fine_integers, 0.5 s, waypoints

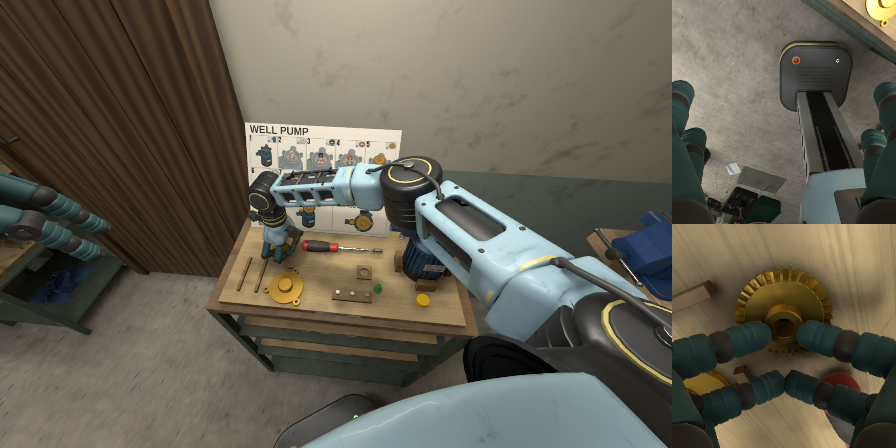R 539 -64 827, -5 -3 -100, 63 -78 -1, 13, tips 19 -15 109, 19 15 109, -19 7 109, -19 -7 109. L 362 197 1205, 0 0 -100, 0 -100 0, 112, tips 19 66 131, 19 -66 131, -19 -66 131, -19 66 131. Base. Head -24 49. Camera 125 -31 1396, 60 -27 -75, -41 -91 0
53915,-6395,82729,29447,10471,-898,1311,1856,-1452,10862,1857,1479,10857,-1857,696,10911,-1857,-665,10913,36178,19706,120524,31399,32,-30,11170,1857,6611,13104,1857,-6607,13105,-1857,-6607,13104,-1857,6615,13101,0,0,0,-4212,8498

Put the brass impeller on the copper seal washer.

53853,-6709,84576,29444,10473,-911,0,1856,-739,10408,1857,368,10153,-1857,-223,10191,-1857,257,10194,36225,19711,120509,31397,32,-34,11170,1857,6611,13104,1857,-6607,13105,-1857,-6607,13104,-1857,6615,13101,-5,-15,3,-4208,8498
